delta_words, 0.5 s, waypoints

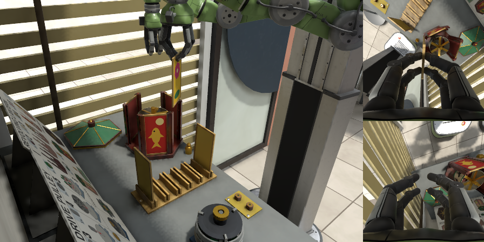R -108 323 1142, 1 100 0, 35 0 -93, 15, tips 18 -16 147, 18 16 147, -18 16 147, -18 -15 147. L -11 251 840, 0 100 0, -96 0 27, 0, tips 18 7 145, 18 -8 146, -18 -9 145, -18 6 146. Base. Camera 610, 1 50 87, 100 -1 0

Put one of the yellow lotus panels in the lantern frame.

R right 1 near 1 close 1i500499500m500501499r500500500 L left 2 down 10 away 18 tipaway 1 cw 3t500480489i500530482m500529483r500470481 B500500500
